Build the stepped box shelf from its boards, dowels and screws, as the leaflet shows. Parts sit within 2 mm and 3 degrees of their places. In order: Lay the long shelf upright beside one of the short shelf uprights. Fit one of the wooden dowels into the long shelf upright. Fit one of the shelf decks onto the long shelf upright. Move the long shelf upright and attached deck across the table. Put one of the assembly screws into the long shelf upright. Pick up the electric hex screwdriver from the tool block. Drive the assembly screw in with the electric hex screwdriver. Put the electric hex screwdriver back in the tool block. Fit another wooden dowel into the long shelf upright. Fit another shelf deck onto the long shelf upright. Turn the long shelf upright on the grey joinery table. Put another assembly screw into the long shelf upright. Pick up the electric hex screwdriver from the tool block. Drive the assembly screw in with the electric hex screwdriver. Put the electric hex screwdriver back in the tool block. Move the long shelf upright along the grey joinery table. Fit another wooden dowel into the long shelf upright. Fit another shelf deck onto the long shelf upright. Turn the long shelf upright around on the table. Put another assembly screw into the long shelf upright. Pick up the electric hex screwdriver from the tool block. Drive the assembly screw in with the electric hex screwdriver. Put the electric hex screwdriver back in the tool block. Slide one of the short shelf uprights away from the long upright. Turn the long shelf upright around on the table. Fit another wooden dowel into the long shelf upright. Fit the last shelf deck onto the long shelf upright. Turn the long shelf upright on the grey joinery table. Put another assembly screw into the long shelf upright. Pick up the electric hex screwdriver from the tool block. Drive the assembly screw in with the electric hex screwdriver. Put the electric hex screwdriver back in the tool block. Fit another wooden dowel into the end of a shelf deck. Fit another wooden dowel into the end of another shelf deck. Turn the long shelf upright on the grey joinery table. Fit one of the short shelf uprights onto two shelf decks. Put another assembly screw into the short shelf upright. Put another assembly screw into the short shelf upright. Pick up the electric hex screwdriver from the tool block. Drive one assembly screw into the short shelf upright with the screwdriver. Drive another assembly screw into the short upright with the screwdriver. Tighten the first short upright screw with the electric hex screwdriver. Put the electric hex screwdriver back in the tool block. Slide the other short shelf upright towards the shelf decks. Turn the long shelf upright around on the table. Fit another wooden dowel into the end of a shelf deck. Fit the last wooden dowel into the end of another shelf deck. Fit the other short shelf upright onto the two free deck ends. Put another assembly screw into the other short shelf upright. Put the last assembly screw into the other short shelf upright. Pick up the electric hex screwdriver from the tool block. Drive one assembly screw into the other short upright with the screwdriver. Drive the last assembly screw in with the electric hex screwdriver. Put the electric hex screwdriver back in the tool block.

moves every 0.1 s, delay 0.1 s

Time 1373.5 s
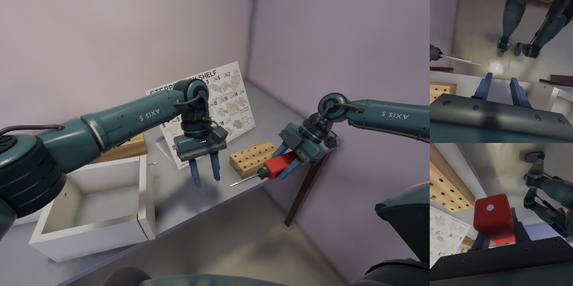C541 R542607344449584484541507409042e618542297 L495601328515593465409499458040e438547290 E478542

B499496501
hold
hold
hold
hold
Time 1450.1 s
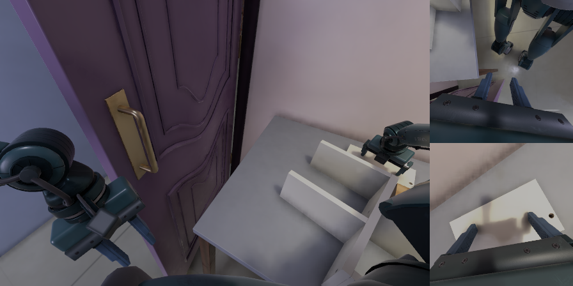C541 R654637380538588528559501419109e613547305 L467593284534593486425518436040e384525258 E478542

R463509519497492502500
R463509519496492502500
R464509518496492501500
R464509517497492501500
R464509517497492501500
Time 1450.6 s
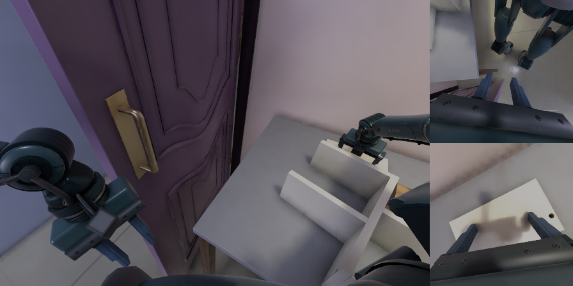C541 R634637391532589532569501428109e608547311 L467592284534593486425518436040e384525258 E478542

R464509518497492501500
R465509518497492501500
R465509517497492501500
R465510517497492501500
R465510517497492501500
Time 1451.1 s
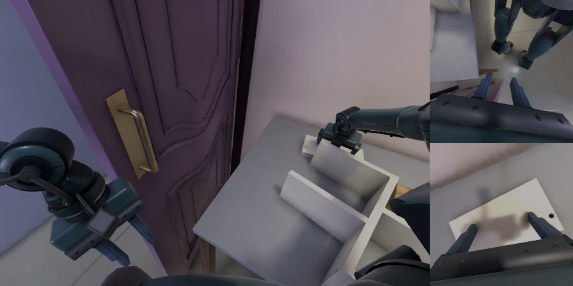C541 R617637400526590534578501437109e601548317 L467592284534593486425518436040e384525258 E478542

R464510517497492501500
R464510518497492501500
R465510517497492501500
R468510515497493501500
R472510512497494501500
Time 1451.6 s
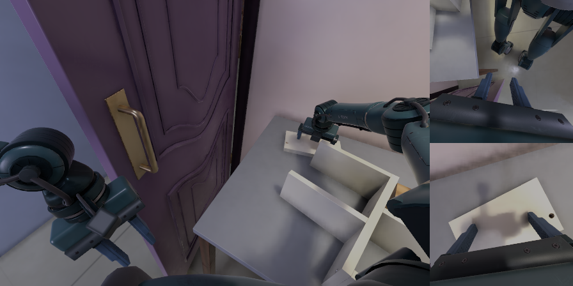C541 R600637410521592534585501447109e590552323 L467592284534593486425518436040e384525258 E478542

R482510507498496500500
hold
hold
hold
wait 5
R492510495498493500500
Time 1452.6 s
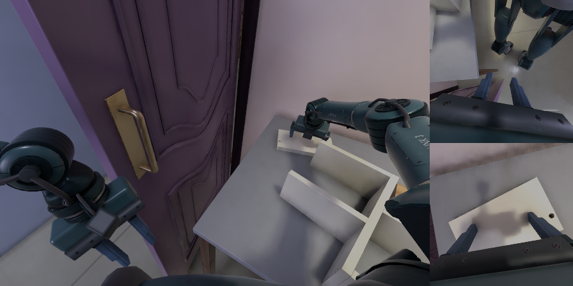C541 R595637412519592535587501450109e585554326 L467592284534593486425518436040e384525258 E478542

R485510492498486500500
R482510490497482500500
R481510489497480500500
R481510488497480500500
R481510488496480500500
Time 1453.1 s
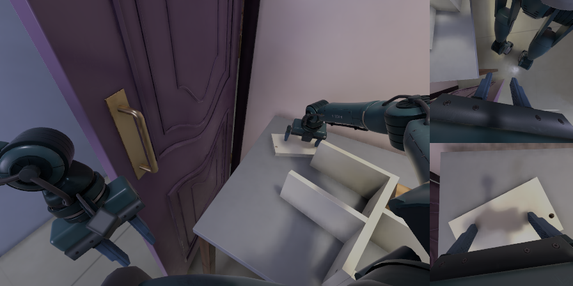C541 R587637409510592537597501474109e591551323 L467592284534593486425518436040e384525258 E478542

R482510490496481500500
R485510491497484500500
R491510493498490500500
hold
hold
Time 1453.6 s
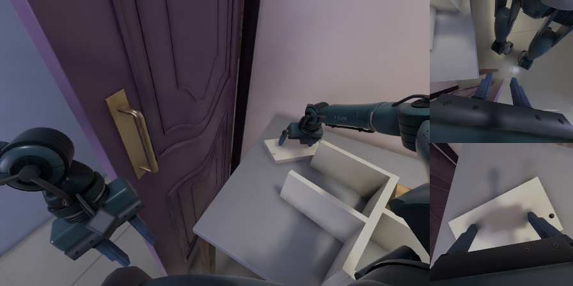C541 R581637406501593537600501497110e594550321 L467592284534593486425518436040e384525258 E478542

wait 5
R494510494498492499500
R489510492498486499500
R486510490497483499500
R484510489497481499500e500500500
R483510489497481499500
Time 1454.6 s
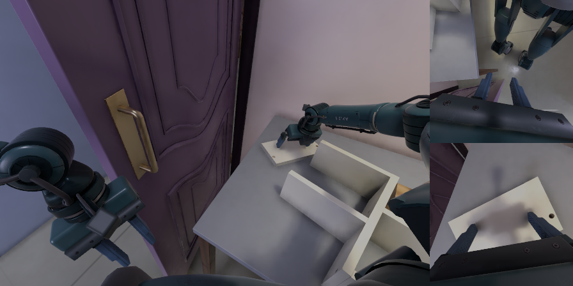C541 R578637404497593536600500508110e596549320 L467592284534593486425518436040e384525258 E478542

R483510489497481499500
R483510488497481499500
R484510488497481499500
R486510489497483499500
R488510490498486499500
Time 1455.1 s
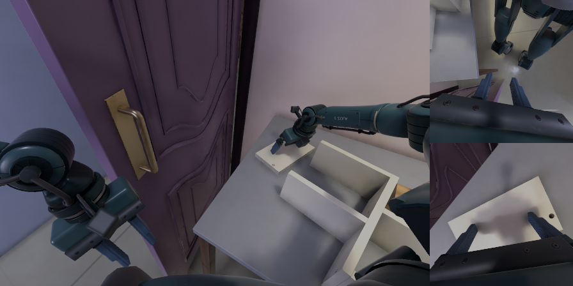C541 R570637400486594532592500539110e597549319 L467593284534593486425518436040e384525258 E478542

R492510492498491499500
R497510495498495499500
hold
hold
hold
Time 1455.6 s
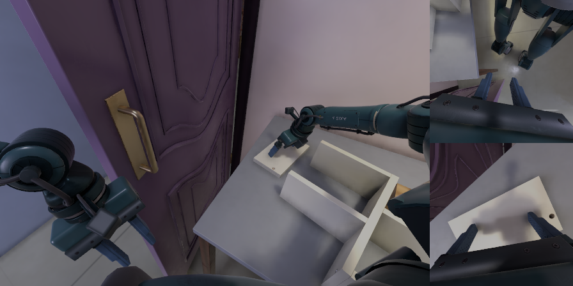C541 R566637398482594528585500552109e597549319 L467593284534593486425518436040e384525258 E478542

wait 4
R493510488498497499500
R485510480498496499500
R480510473498496498500
R478510470498496498500
R478510468497496498500
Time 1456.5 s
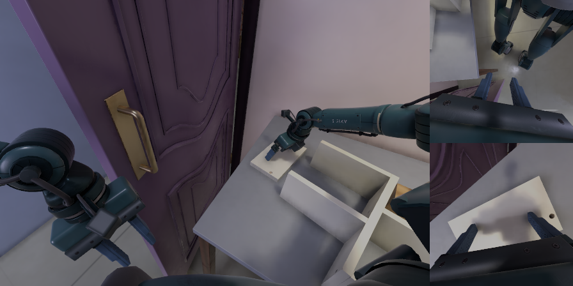C541 R560637392482595527584500555109e599548318 L467593284534593486425518436040e384525258 E478542

R478510468497496498500
R478510468498496498500
R478510468498496499500
R478510469497496498500e498498502
R478510469497496498500e497497503
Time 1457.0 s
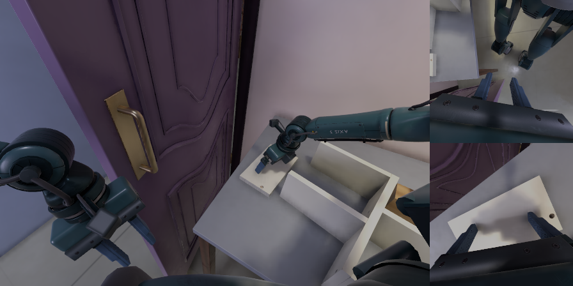C541 R548637377482595525580500559109e602545316 L467593284534593486425518436040e384525258 E478542

R478509468
R479509468497497498500
R479509468497496498500
R478509468498496499500
R478509469498496499500
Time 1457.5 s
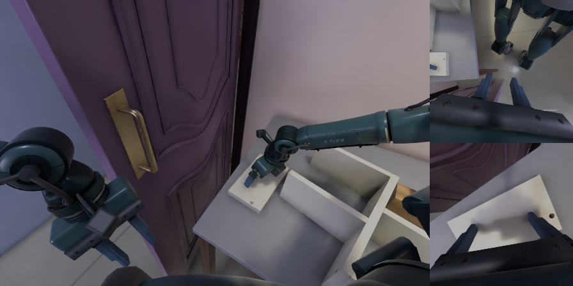C541 R538637363483596522578500563109e601544317 L467592284534593486425518436040e384525258 E478542

R479509469
R479509469497497499500
R479509468497497498500
R480509467e486506509
R481508467498500499500e485506509
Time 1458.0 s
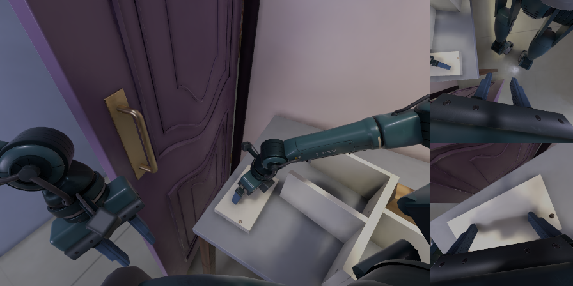C541 R526637348483597519574500567109e597546319 L467592284534593486425518436040e384525258 E478542

R483508468498503499500
R485508471498507499500
R490508479498511499500
R494507487498512499500
R498499493498508499500
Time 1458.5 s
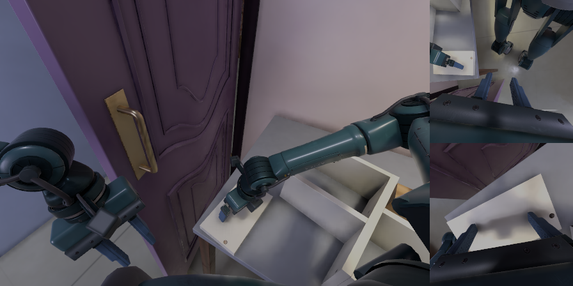C541 R516637332486597519580500560109e591550323 L467592284534593486425518436040e384525258 E478542

R500490497
R500480500
R501475499
R501468498e508482498
R502461497
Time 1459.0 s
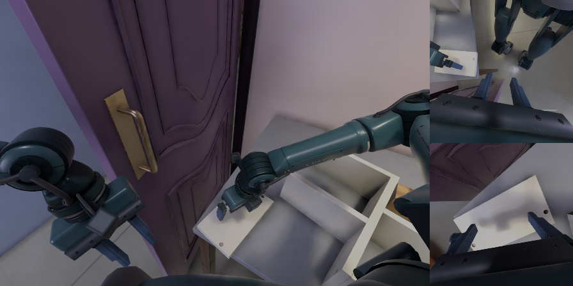C541 R516630330488598518584500554110e592548322 L467592284534593486425518436040e384525258 E478542

R503456495
R503456494
R503464496500500500500
R502475498
R501487498
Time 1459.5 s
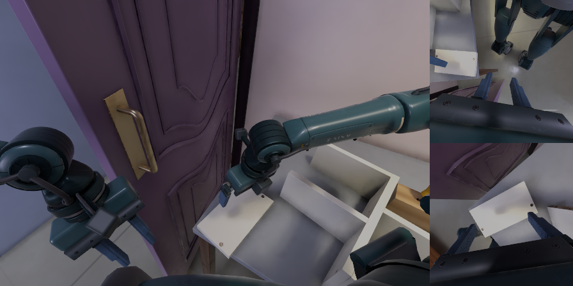C541 R517610327488598518584500554110e598538319 L467592284534593486425518436040e384525258 E478542

hold
hold
hold
hold
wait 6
B496504494
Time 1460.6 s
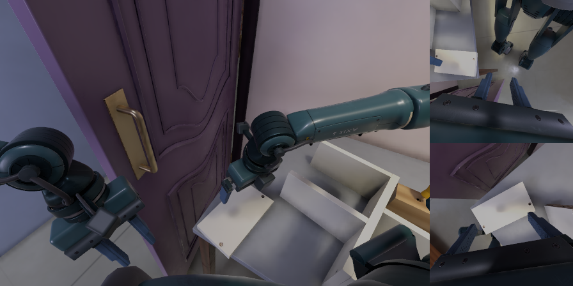C541 R518605327488598518584500554110e598537319 L467592284534593486425518436040e384525258 E478542

B489511482
B482520469
B477526459
B474530453
B473531451
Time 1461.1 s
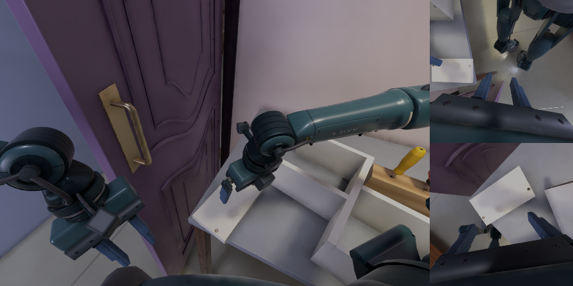C541 R518605327488598518584500554110e597537323 L467592284534593486425518436040e384525258 E478542

B475530455
B479524462
B485517473
B493508487
hold
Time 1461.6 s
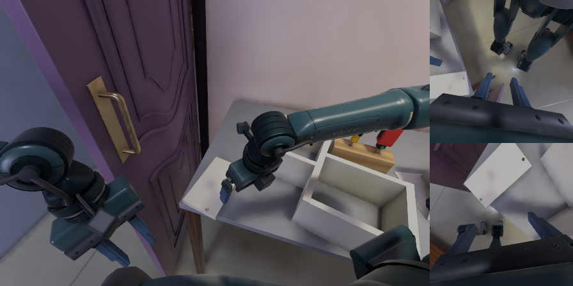C541 R518605327488598518584500554110e598537320 L467592284534593486425518436040e384525258 E478542

hold
hold
hold
R500500500
hold
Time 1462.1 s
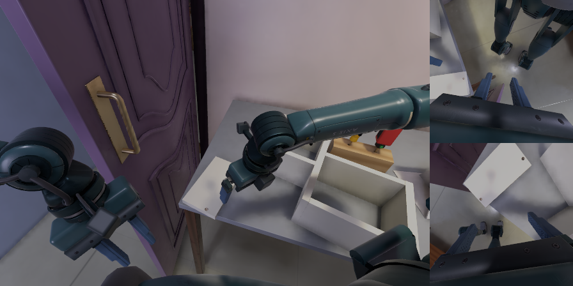C541 R518605327488598518584500554110e598537319 L467592284534593486425518436040e384525258 E478542

hold
R512498507499506500460
R525495514498512500460
R537493521497517500460
R543493526497521500460
R547495529496523499460
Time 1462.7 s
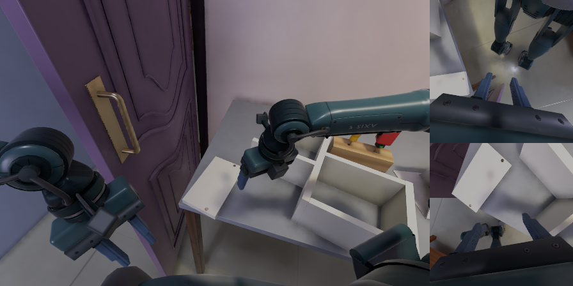C541 R529603334491598517593502537083e606537312 L467592284534593486425518436040e384525258 E478542

R548496529496523499462
R548497528497524500500
R548498527497524499500
R549499526496525499500
R550500525496525499500
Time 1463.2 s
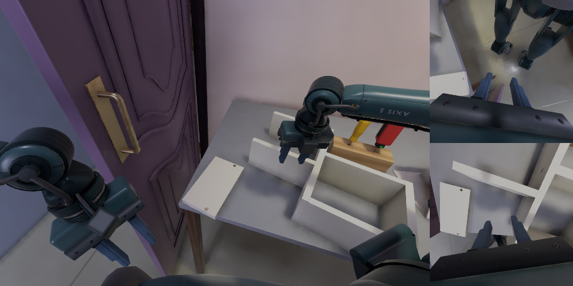C541 R555601350498599512600502493040e617538300 L467592284534593486425518436040e384525258 E478542

R550500522496526499500
R548500519497526500500
R540500513497522500500
R529500507498516499500
R515500503499508499500
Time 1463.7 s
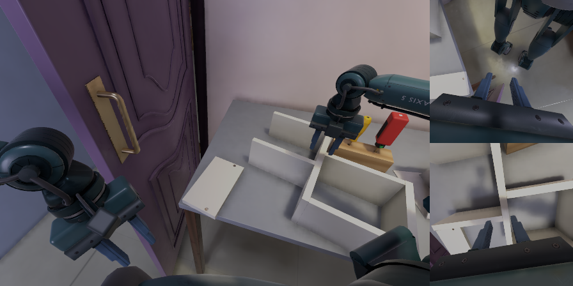C541 R579601359502600504587501450040e620538294 L467592284534593486425518436040e384525258 E478542

hold
hold
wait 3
R499500501
R499500502
R500500501500501500500
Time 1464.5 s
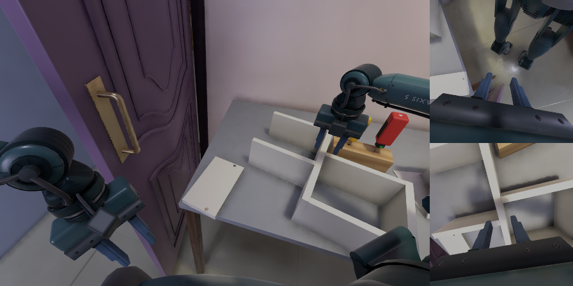C541 R582601360503600504584500446040e620538294 L467592284534593486425518436040e384525258 E478542

R500500500
hold
hold
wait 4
R500513500500499500500
R501526500
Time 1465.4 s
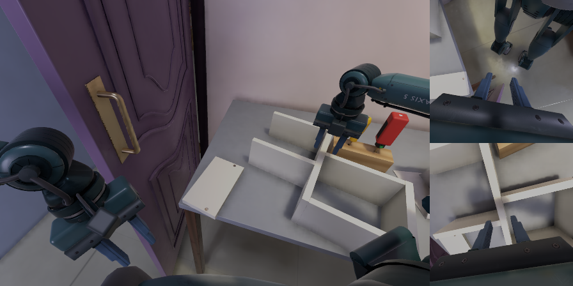C541 R582601360503600504584500446040e620538294 L467592284534593486425518436040e384525258 E478542

R501534500
R501536500
R501537500e495502510
R500536500500500500500e494502511
R500531500e494503511
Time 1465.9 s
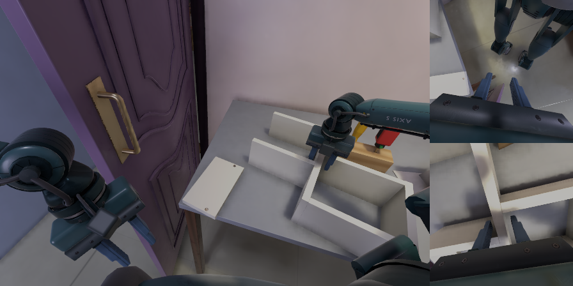C541 R582619360503600503584499446040e618540297 L467593284534593486425518436040e384525258 E478542

R500525499
R500513500500500500500
hold
hold
R500500500
R500500500500500500460
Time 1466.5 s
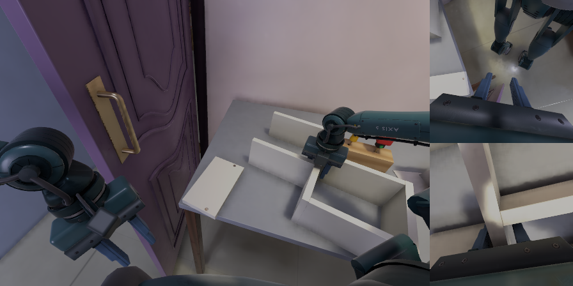C541 R582629360503600503584499446040e616541301 L467592284534593486425518436040e384525258 E478542

hold
hold
hold
hold
hold
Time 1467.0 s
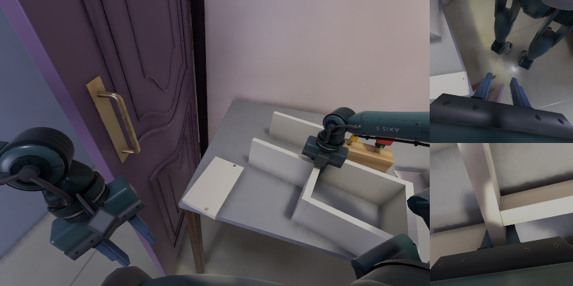C541 R582629360502600504584500446018e616541300 L467592284534593486425518436040e384525258 E478542

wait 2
R501497500
R500495500
R500492500
R500489500
R500484500
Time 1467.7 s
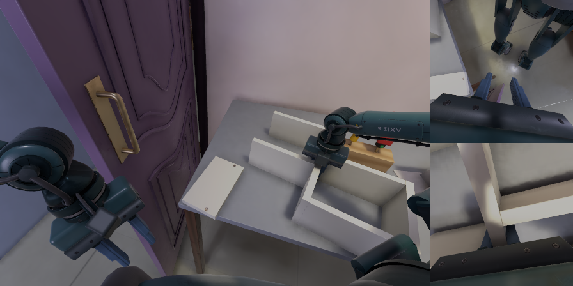C541 R582629360502600504584501446018e616541299 L467592284534593486425518436040e383525257 E478542

R499479501
R499473500
R499463500
R499461500
R499466500500501498500
